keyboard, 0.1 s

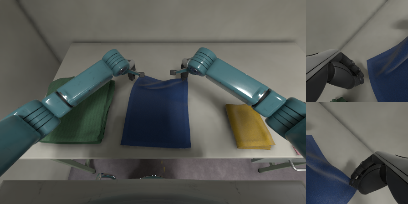R 144 499 459, 0 100 4, 6 -4 100, 0, tips 17 41 123, 21 56 125, 3 56 124. L -102 519 473, 0 100 3, -6 3 -100, 0, tips 15 -43 124, 21 -54 125, 5 -50 125. Base. Head 0 57. Camera 1408, 0 84 54, 100 0 0

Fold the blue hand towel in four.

L> f8
